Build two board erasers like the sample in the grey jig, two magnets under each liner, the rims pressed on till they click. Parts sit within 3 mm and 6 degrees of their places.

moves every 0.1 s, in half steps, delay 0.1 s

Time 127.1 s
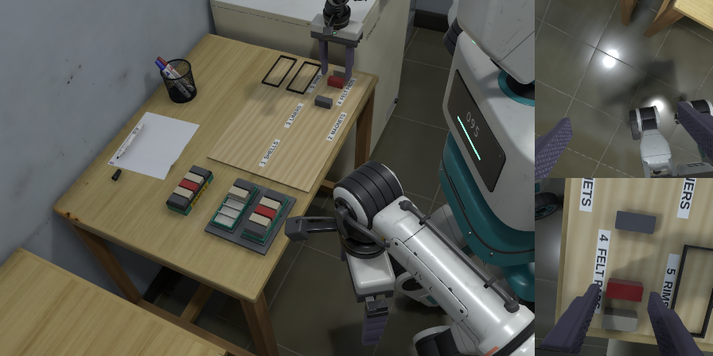C552 R526747531500600500412500547059e601675533 L516687334500600500488500599128e563632277

R497520500e497506500
R498536501
R500530500
R502518499
R500508500
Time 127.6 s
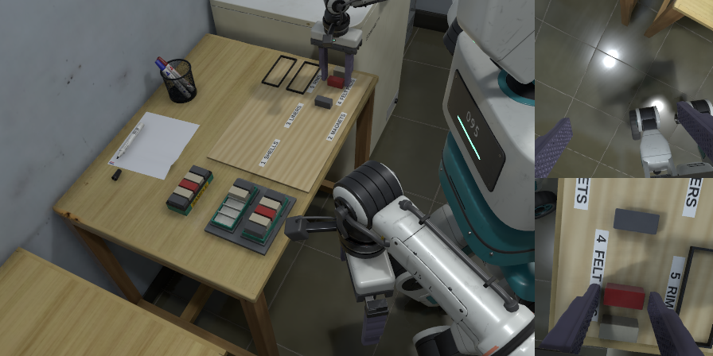C552 R526754531500600500412500547059e600675533 L516687334500600500488500599128e563632277

hold
hold
R500500500500500500485
hold
hold
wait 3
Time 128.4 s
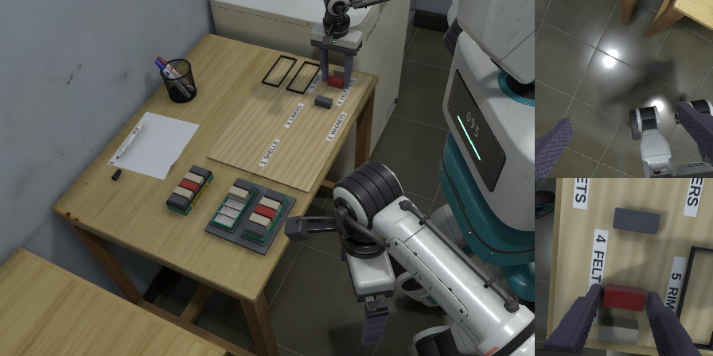C552 R526754531500600500412500547046e600675533 L516687334500600500488500599128e563632277

R498494497
R486472478
R472450458
R458450439
R448462424e436480509
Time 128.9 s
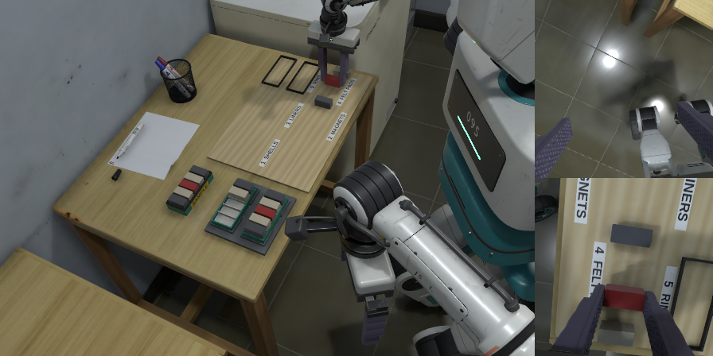C552 R522746524500600500412500547046e594673534 L516687334500600500488500599128e563632277

R445472416e424476506
R442478416
R441482414
R442486413
R443488415
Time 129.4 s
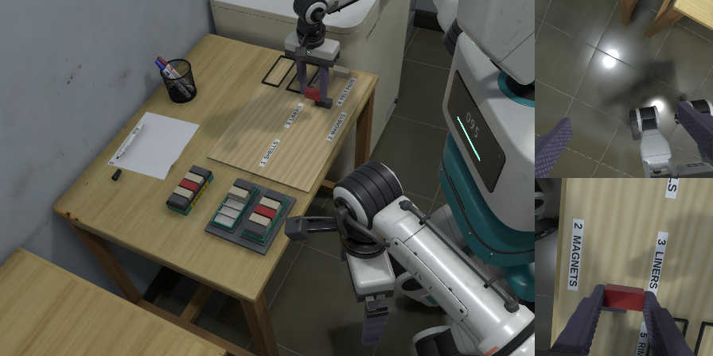C552 R506740501500600501412500547046e569664533 L516687334500600500488500599128e563632277

R443490415e408458470
R441492414
R441494414
R442496413
R441496414
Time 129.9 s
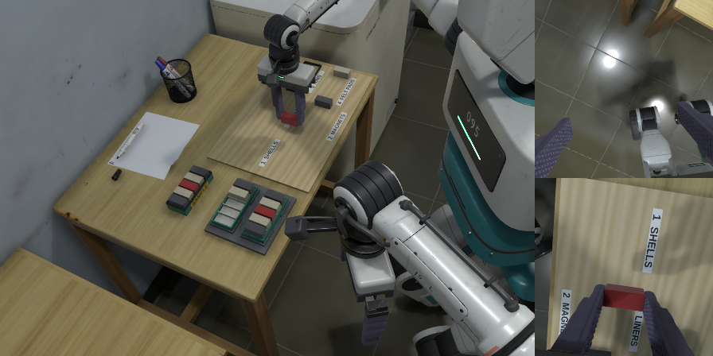C552 R489737477500600501412500547046e543654522 L516687334500600500488500599128e563632277

R441498414e424480435
R442498413
R442500413
R442502413
R442504416
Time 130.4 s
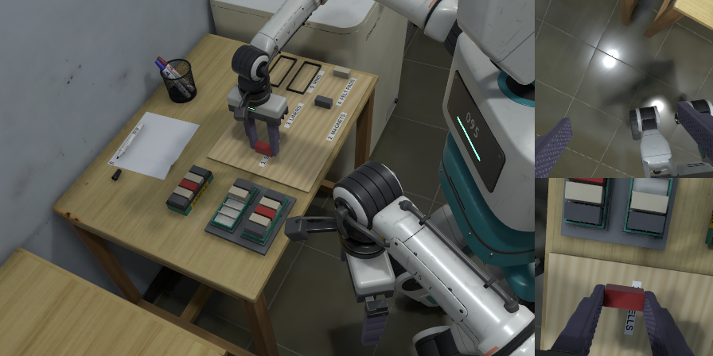C552 R473737453501600500412500547046e523651501 L516687334500600500488500599128e563632277

R442506416
R446510421
R452514429
R462518448
R474518467
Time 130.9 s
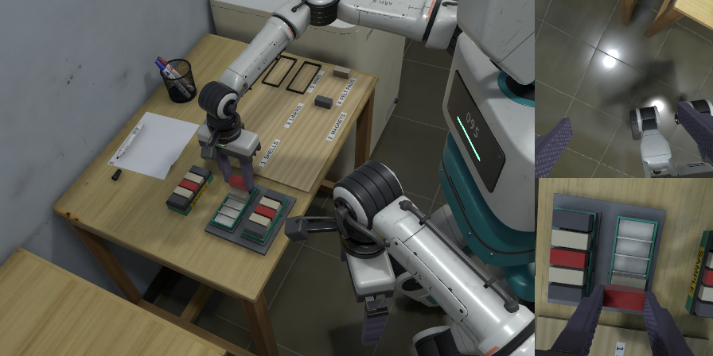C552 R458740431501600500412501547046e511656478 L516687334500600500488500599128e563632277

R488510484
hold
hold
hold
hold
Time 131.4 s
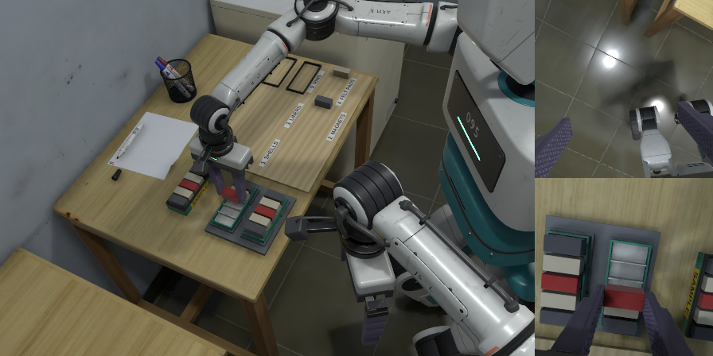C552 R456742428500600500412500547046e511657476 L516687334500600500488500599128e563632277

hold
R500500503
hold
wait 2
R500516500
R500532500
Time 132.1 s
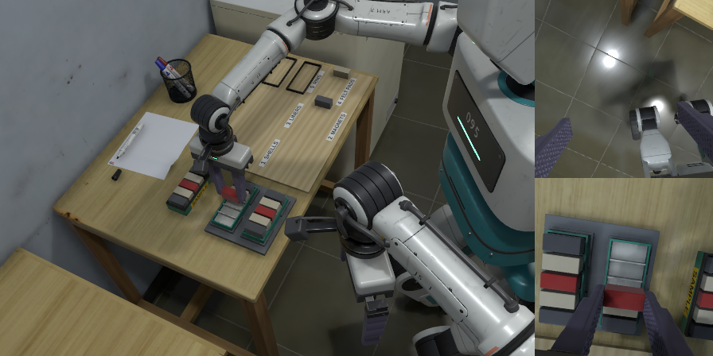C552 R456742428500600500412500547046e511657476 L516687334500600500488500599128e563632277

R500530500
R500518500
R500514500
R500514500
hold
